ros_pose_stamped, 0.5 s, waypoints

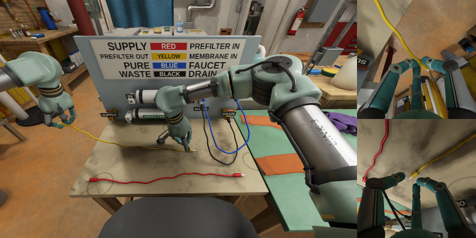R 480 -29 62, 4 -27 -96, 97 23 -3, 19, tips 0 -36 147, 7 4 147, -7 4 147. L 517 461 150, 6 27 -96, -95 30 3, 6, tips 0 21 146, 5 -1 146, -6 -3 148. Base. Head 0 41. Camera 110 2 527, 75 0 -66, 0 -100 0
right_pose: {position: {x: 0.4796, y: -0.0292, z: 0.0619}, orientation: {x: 0.614, y: 0.777, z: -0.098, w: 0.100}}
right_gripper: {position: 0.0193}
right_thumb: {thumb_x: 0.0000, thumb_y: -0.0359, thumb_z: 0.1465}
right_index: {index_x: 0.0075, index_y: 0.0044, index_z: 0.1469}
right_middle: {middle_x: -0.0075, middle_y: 0.0039, middle_z: 0.1469}
left_pose: {position: {x: 0.5167, y: 0.4613, z: 0.1502}, orientation: {x: -0.585, y: 0.799, z: 0.093, w: 0.106}}
left_gripper: {position: 0.0059}
left_thumb: {thumb_x: 0.0000, thumb_y: 0.0215, thumb_z: 0.1459}
left_index: {index_x: 0.0046, index_y: -0.0014, index_z: 0.1463}
left_middle: {middle_x: -0.0058, middle_y: -0.0030, middle_z: 0.1477}
base: {forward: 0.0000, left: 0.0000, turn_left: 0.000}
head: {pan: -0.001, tilt: 0.720}

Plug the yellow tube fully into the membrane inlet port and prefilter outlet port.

right_pose: {position: {x: 0.4921, y: -0.0364, z: 0.0193}, orientation: {x: 0.614, y: 0.777, z: -0.098, w: 0.101}}
right_gripper: {position: 0.0190}
right_thumb: {thumb_x: 0.0000, thumb_y: -0.0363, thumb_z: 0.1461}
right_index: {index_x: 0.0069, index_y: 0.0043, index_z: 0.1466}
right_middle: {middle_x: -0.0071, middle_y: 0.0035, middle_z: 0.1464}
left_pose: {position: {x: 0.5167, y: 0.4612, z: 0.1501}, orientation: {x: -0.585, y: 0.799, z: 0.094, w: 0.105}}
left_gripper: {position: 0.0132}
left_thumb: {thumb_x: 0.0000, thumb_y: 0.0069, thumb_z: 0.1389}
left_index: {index_x: -0.0158, index_y: 0.0084, index_z: 0.1319}
left_middle: {middle_x: 0.0167, middle_y: 0.0090, middle_z: 0.1313}
base: {forward: -0.0001, left: 0.0000, turn_left: 0.000}
head: {pan: 0.000, tilt: 0.720}
